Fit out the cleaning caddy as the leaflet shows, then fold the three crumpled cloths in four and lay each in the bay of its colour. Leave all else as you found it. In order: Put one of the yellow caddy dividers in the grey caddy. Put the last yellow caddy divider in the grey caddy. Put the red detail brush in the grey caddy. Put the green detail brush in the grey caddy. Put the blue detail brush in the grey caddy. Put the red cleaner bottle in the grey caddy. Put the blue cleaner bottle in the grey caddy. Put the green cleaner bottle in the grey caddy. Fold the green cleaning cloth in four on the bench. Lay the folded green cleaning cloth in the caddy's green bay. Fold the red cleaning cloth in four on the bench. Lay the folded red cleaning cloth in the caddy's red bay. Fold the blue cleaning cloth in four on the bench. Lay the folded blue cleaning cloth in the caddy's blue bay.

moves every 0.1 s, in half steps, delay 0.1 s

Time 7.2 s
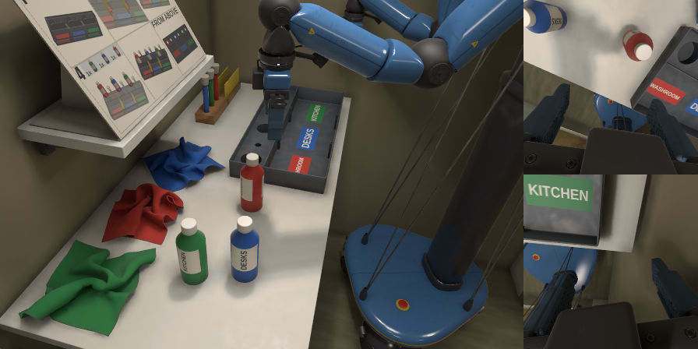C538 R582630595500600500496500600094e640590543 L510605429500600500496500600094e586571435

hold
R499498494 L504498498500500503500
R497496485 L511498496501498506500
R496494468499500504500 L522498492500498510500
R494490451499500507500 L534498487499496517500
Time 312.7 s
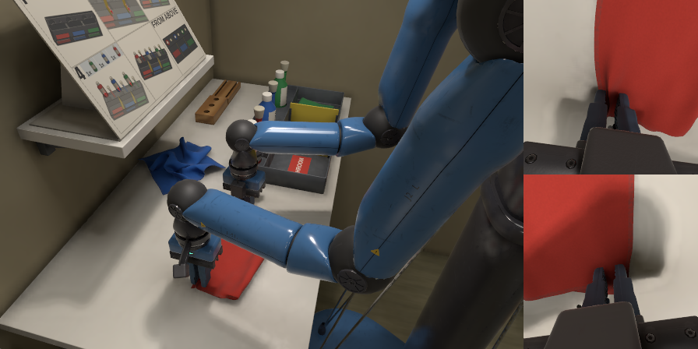C538 R495675434503600499407504536012e572609437 L473675380503600500595497469014e540607342

hold
R499504502500500500497 L500506500498500499497
hold
R502504501500500500504
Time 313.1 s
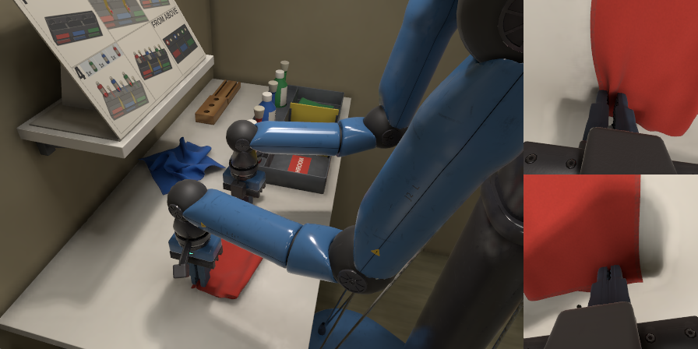C538 R495675434503600499407503536002e572609437 L473675380503600499595497469010e540607342

R502504501
L501506498500500500497
hold
hold
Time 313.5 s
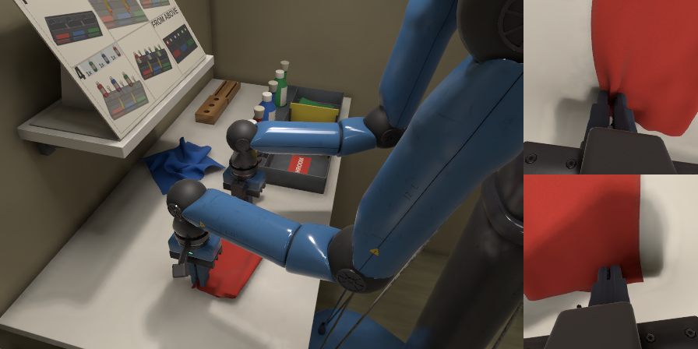C538 R495675434502600499407503536002e573609437 L473675380503600499595497469009e540607342

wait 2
R499502502501504498508
R499498502500510500513
R499492502502516501500
R497486500502524501500
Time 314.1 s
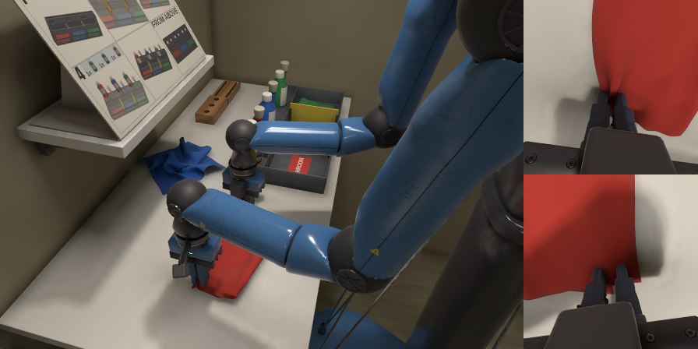C538 R495675434503600499408503539015e573609437 L472675380503600500595497469009e540607342

R496482499500530503500
R494484498500532503505
R493490499502534501500
R493494499502536501500
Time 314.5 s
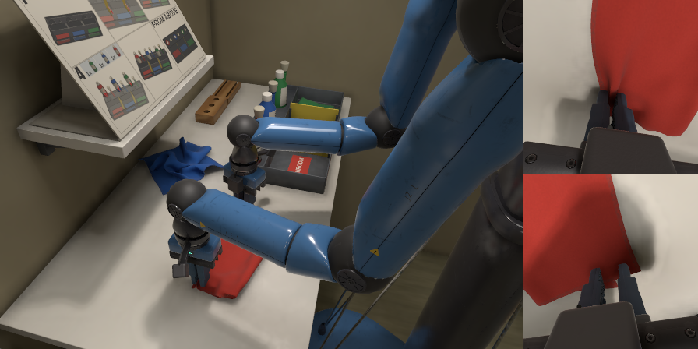C538 R494671434501600499418501558020e573609437 L473675380503600499595497469009e540607342

R494496501500536500500
R494498501500534500504
R493500499500534500500
R493502499500534500503
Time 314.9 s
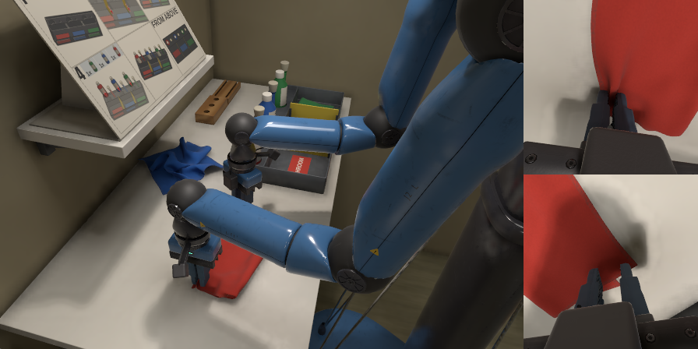C538 R493670434500600500437500578024e572609437 L473675380503600499595497469009e540607342

R494500501500534500500
R494498501500534500500
R493500499500536500500
R493500499500536500505
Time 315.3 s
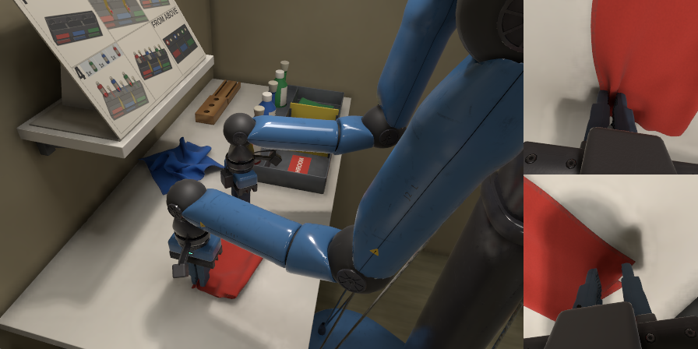C538 R492670434500600500460500591027e571609437 L473675380503600499595497469009e540607342

R493500499500534500500
R494500501500534500500
R496500499500534500500
R496500499500534500505
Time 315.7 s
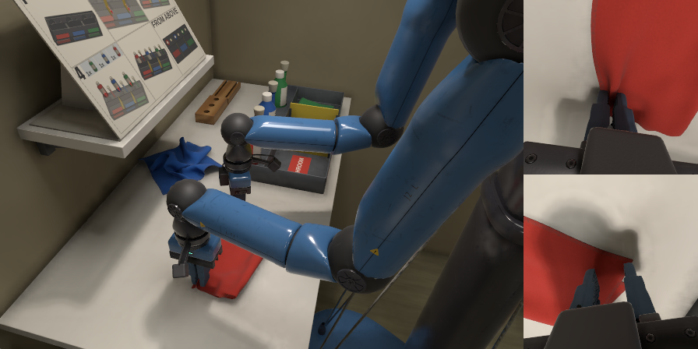C538 R490670434500600500486500599032e570608437 L473675380503600499595497469009e540607342

R493500499500534500500
R493500499500534500500
R494502501500532500500
R494504501500528500500
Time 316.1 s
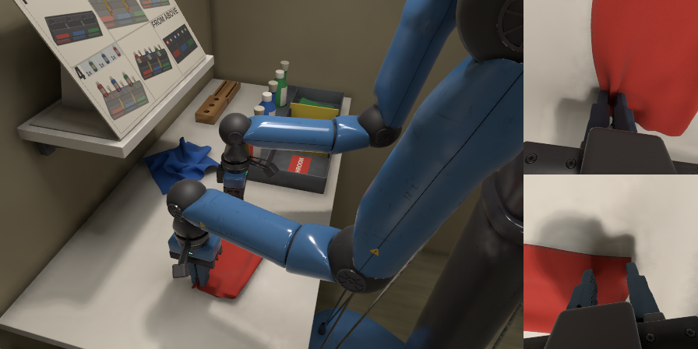C538 R489670434500600500512500599037e569608437 L473675380503600499595497469009e540607342

R496510499500522500500
R497516500500514500500
R498518499
R498516499500502500500
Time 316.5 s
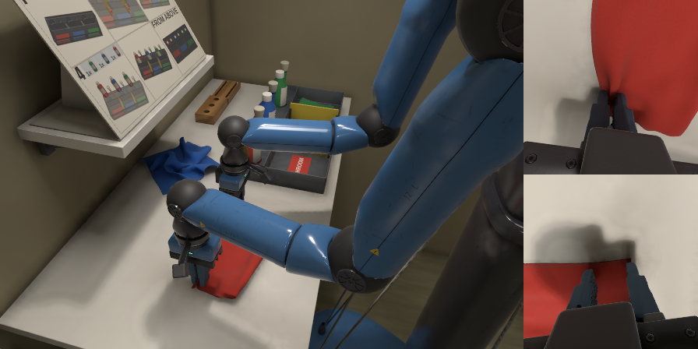C538 R489672434500600500529500596037e568608437 L473675380503600499595497469009e540607342

R500514500
R499510502
hold
hold
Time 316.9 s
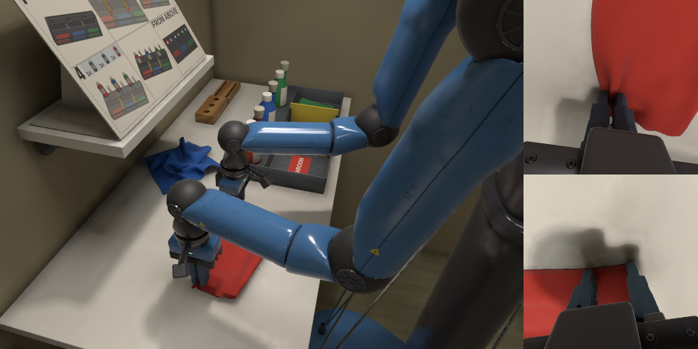C538 R488675434500600500530500595037e568608437 L473675380503600500595497469009e540607342

R500504500500500500497
hold
R498504499
R498504499501500498497
R500504500
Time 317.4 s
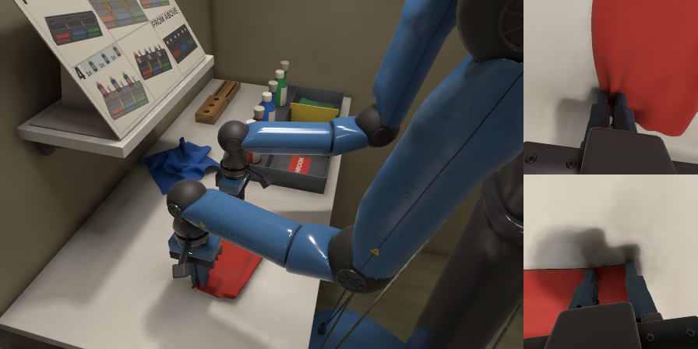C538 R488675434500600500530500595034e568608437 L473675380503600500595497469009e540607342

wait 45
R500504500500500500497
hold
R500504497500500500497
R498504496
R498504493501500498497
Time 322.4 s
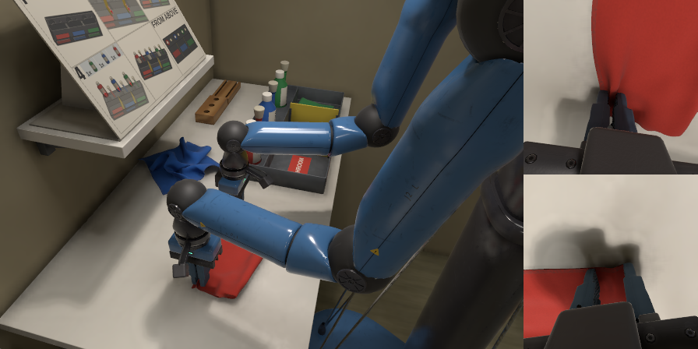C538 R488675434500600499530501595029e567608437 L473675380503600500595497469009e540607342

R498504493501500498497
R498504493500500500497
R498504493500500500497
R499504494500498500497
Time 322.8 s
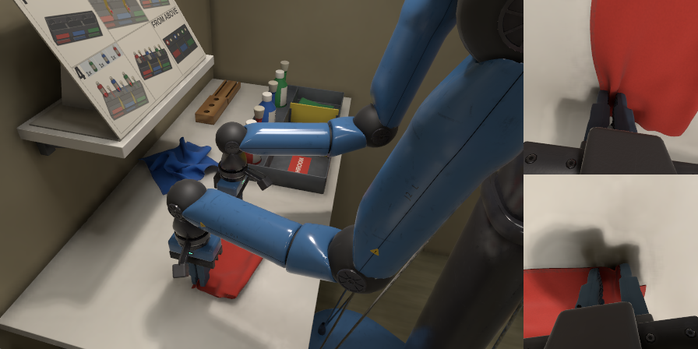C538 R488675432500600500530500595023e567608437 L473675380503600499595497469009e540607342

R498504496500498500497
R500504497500500500497
R501504498500500500497
R500504500500500500497
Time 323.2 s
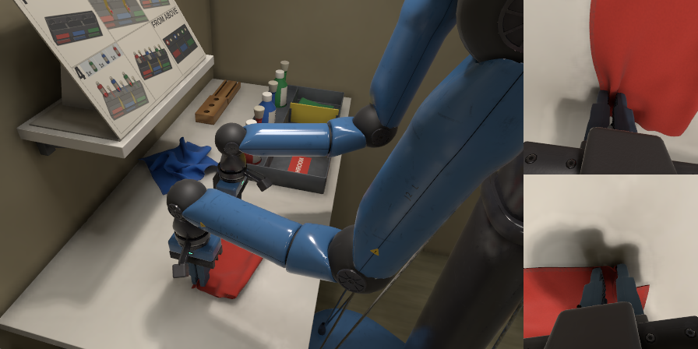C538 R487675431500600500530500596017e566608436 L473675380503600500595497469009e540607342

R500504500501500498497
R502504501501500498497
R502504501500500500497
R502504501500500500497
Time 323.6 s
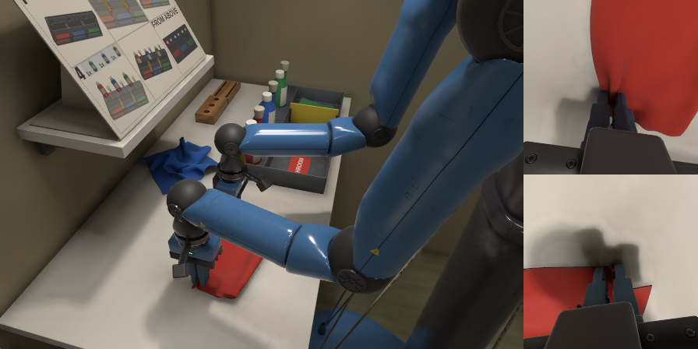C538 R487675431500600500530500596012e566608436 L473675380503600500595497469009e540607342

hold
R502502501501500498497 L501504498
R503498500 L503500500500498500500
R504492498500500497500 L504494498
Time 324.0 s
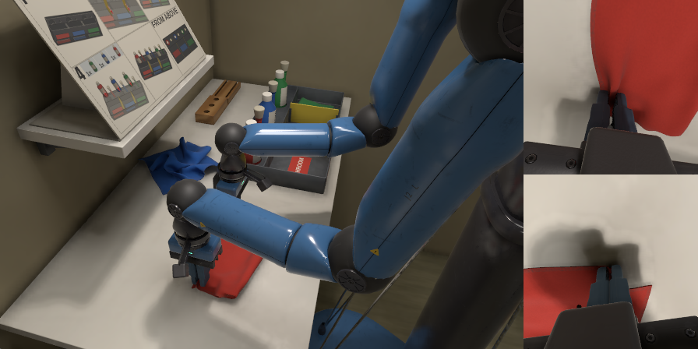C538 R487675431500600500530500595004e566608436 L473675380503600500595497469008e540607342

R508484496498498496500 L507486498498498499500
R513476497498498493500 L511478496497498497497
R517470496498500493500 L514470496498500496500
R518466494498502493500 L517466496498502496500
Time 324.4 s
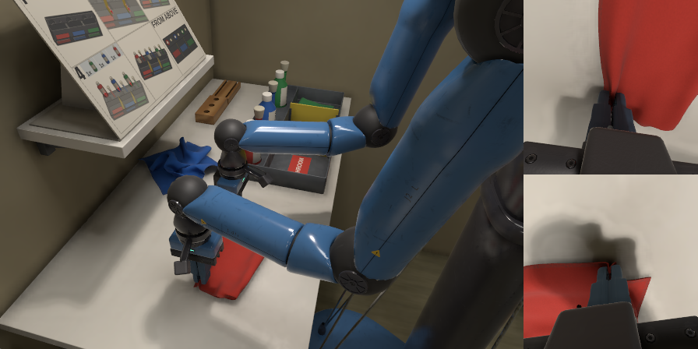C538 R489672430503600499529500596003e567608436 L474672380504600499596496471006e541608341

R521466494498502493500 L518466494498502493500
R521468494499500494500 L517468496498500493506
R518472494499500494500 L515472497498500496500
R511480496 L513480497498500496500
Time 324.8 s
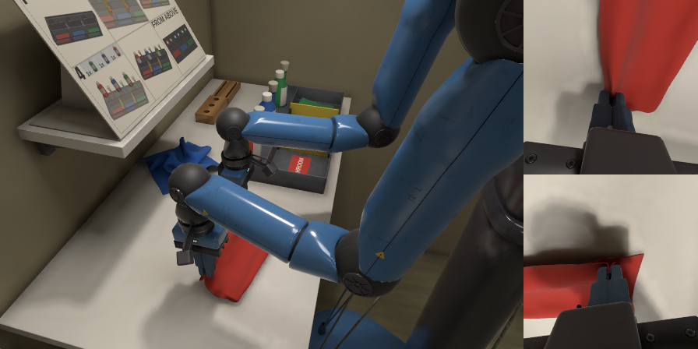C538 R493664429508600498530500595003e568608437 L477664379508600498595492470005e542608341

R507488498500500497500 L508488496
R504494498
L501498498
hold
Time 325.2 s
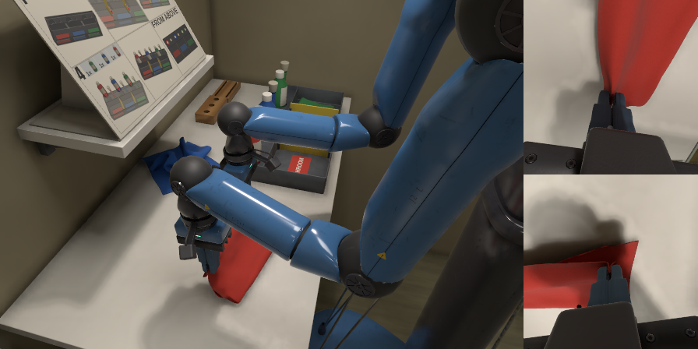C538 R495661429510600497530500595003e569608436 L479661379509600497595490470006e543608340

hold
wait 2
R504498501498502499500 L502500501500502500500
R508496499 L503498500
R515494497501504498500 L506496499500502497500
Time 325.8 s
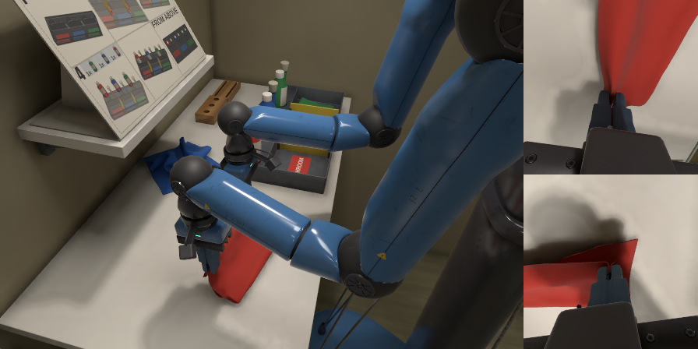C538 R496661429510599496531500595003e569608437 L479661379510599497595490469006e543608340

R521490494501506498500 L507496501500504497500
R526488493501508498500 L510496500500506497500
R529488493501508498500 L511494499500506497500
R532488493500508497500 L511494499503506497500
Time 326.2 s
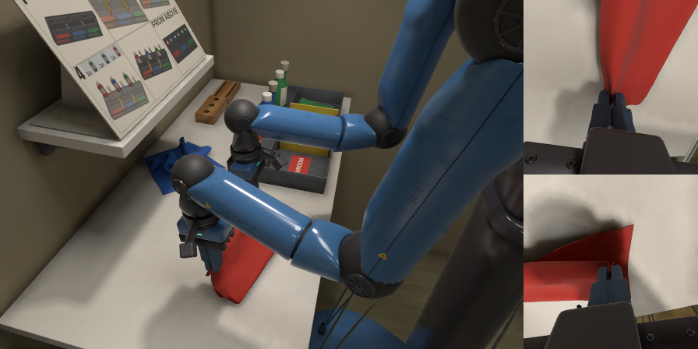C538 R500659427511599497536499593003e572609437 L481660379511599496593488466006e543608340

R532486493501508496500 L510494500503506497500
R528486492501508496500 L510494500500506497500
R524490494500506497500 L509494502
R515494497500504500500 L506496499501504498500
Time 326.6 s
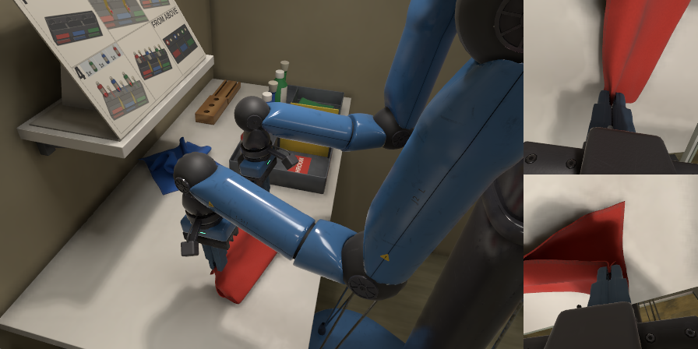C538 R507656426513599497541498591003e577609437 L483659379513599496592487462006e544608340

R511496499501502498500 L503498500
hold
R501498498
L500500500
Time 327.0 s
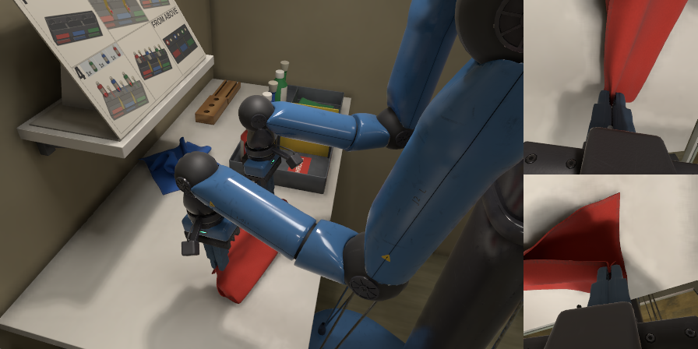C538 R509655425514599497542497591003e579609437 L484659379514599497591486461006e544608340

hold
R500500500
R497502500 L499502502
R493506502499500502500 L496504502
R488512505500500503500 L490506502499500502500
R484516507 L487510503500498503500
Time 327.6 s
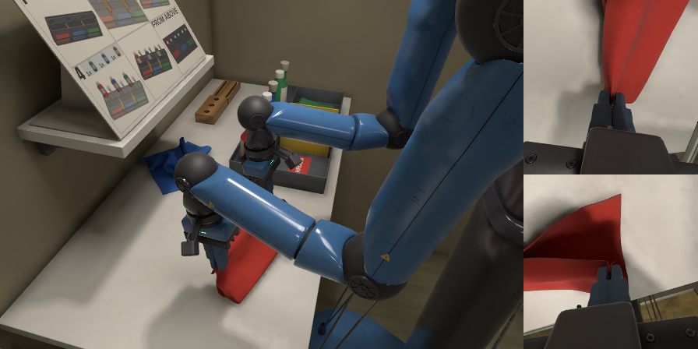C538 R508656425513599497542498591003e579609437 L484659379513599497591486461006e544608340

R478518508500500503500 L486514504502498504500
R476520506502498504500 L483518504502498504500
R476522506501498506500 L483518504500498503500
R476524506501498506500 L483518504501498506500
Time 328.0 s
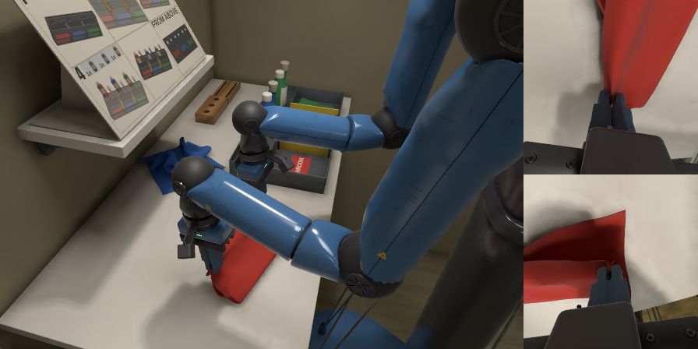C538 R504660427511599497541498591003e576609437 L480662380511599498592489462006e543608340

R481524507501498506500 L485518506502498507500
R482524506502498507500 L486520504502500507500
R482524506502498507500 L486520504501500506500
R485524506502498507500 L486518504501498506500
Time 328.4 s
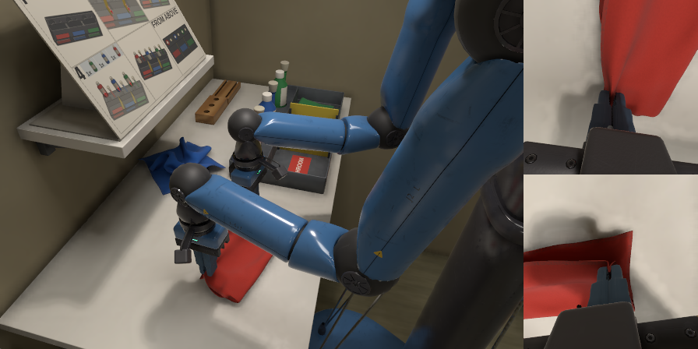C538 R499665428507600498540499592003e574609437 L477667381507600499593493463006e542608341

R486522504 L489518504502498507500
R489520504501500506500 L490518502
R491520505501498506500 L493518502502500504500
R493520505502498504500 L493516502501500506500
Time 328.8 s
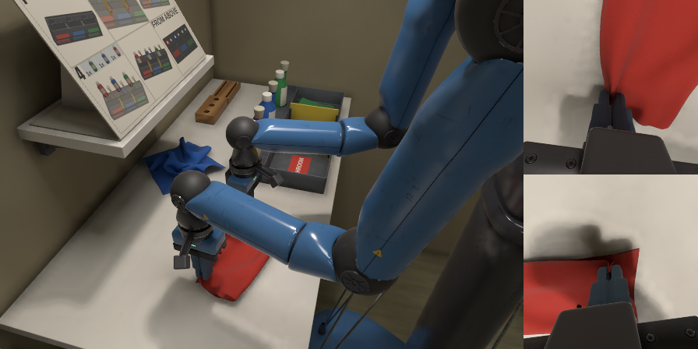C538 R496670429503600499539500592003e573609437 L474671382504600499593496464006e541608341

R493516502 L496516502
R494512501500500503500 L496512502500500503500
R497510500500498503500 L497510500
R499506502 L500508500
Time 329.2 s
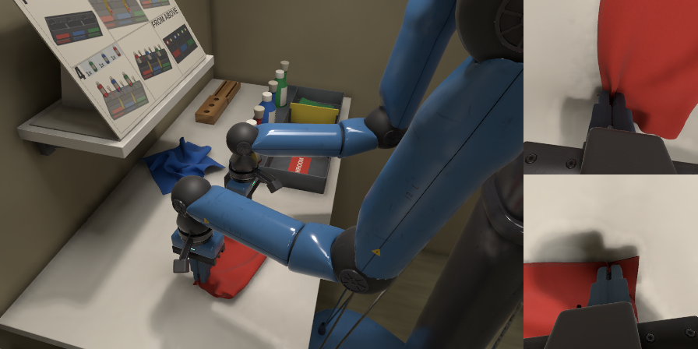C538 R494674430501600500538500592004e573609437 L473674382501600500593499464006e541607342

L500506500
hold
R498504499500500500496
hold
R500502500
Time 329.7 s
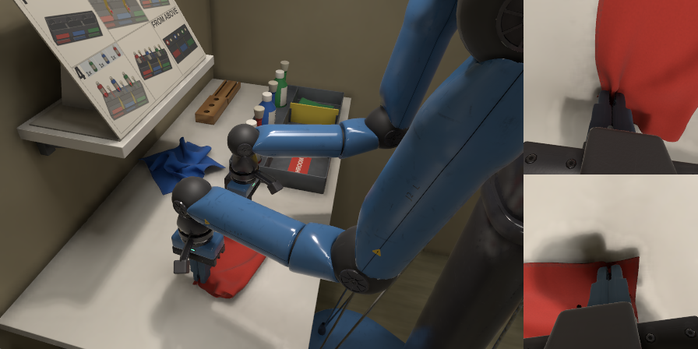C538 R494675430500600500537500593004e573609437 L473675382500600500593500464006e541607342

hold
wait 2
R500502500500500500510 L498504499500500500510
R499502502500500500507 L498504499500500500504
hold
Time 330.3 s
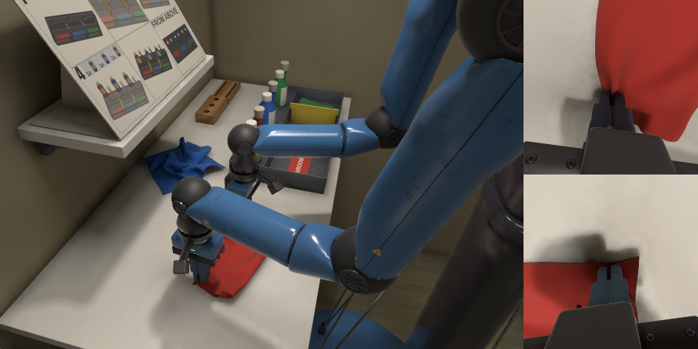C538 R494675430499600500537500593003e574609437 L473674382500600500593500464006e541607342

hold
R500502500 L500502500500500500497
R500502500500502500497 L500502500500500500497
hold
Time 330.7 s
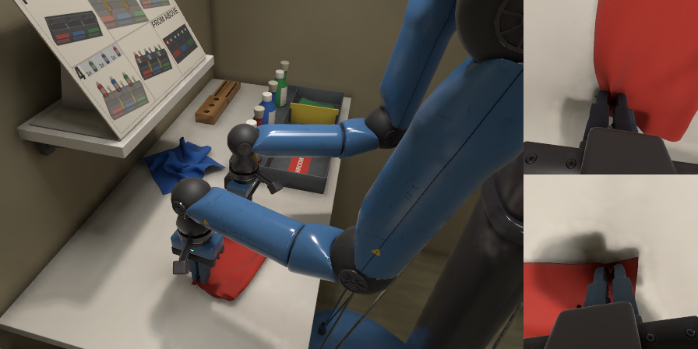C538 R494675430499600500538500593005e573609437 L473675382500600500593500464010e541607342

R502502501501500498504
L500502500500500500503
hold
hold
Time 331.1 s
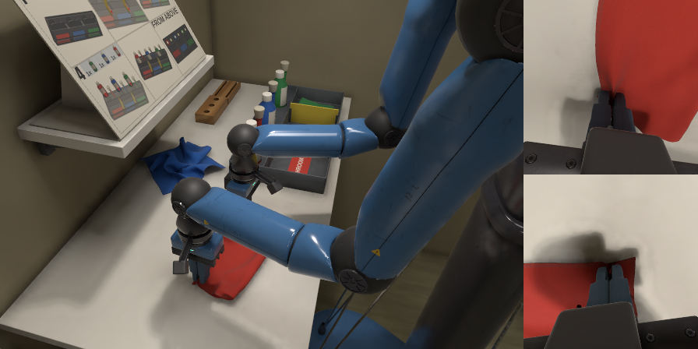C538 R494675430500600500538500593008e573609437 L473675382500600500593500464006e541607342

hold
R500502500498500499507 L500502500500500500507
R502502501 L499502502
R503502503500500500507 L496502502500500500506
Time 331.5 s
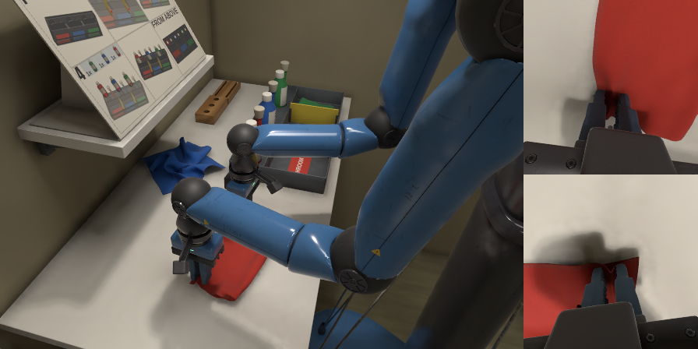C538 R494675431500600500538500593015e573609437 L472675382500600500593500464016e541607342

R502502504 L496502502
R502502504500500500506 L496502502500500500506
L496502502
R500500503500500500507 L496502502500500500506
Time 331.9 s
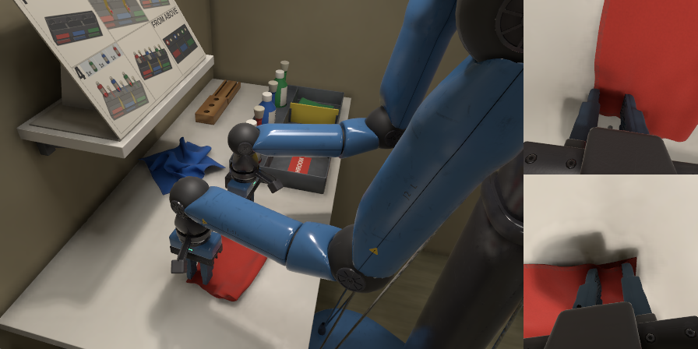C538 R494675431500600500538500593027e574609437 L472675383500600500593500464028e540607342

R502500504 L496500502
L496500502
R502502501
L497500500
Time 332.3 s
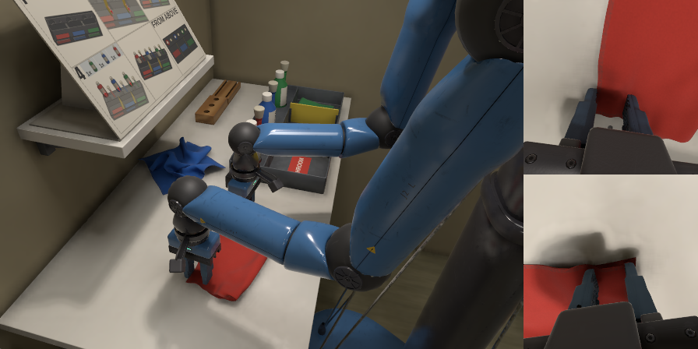C538 R495675432500600500538500593034e574609437 L471675383500600500593500464034e539607343

R502500501
hold
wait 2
R500496500 L500496500500500500503
R500490500500500500503 L500490500
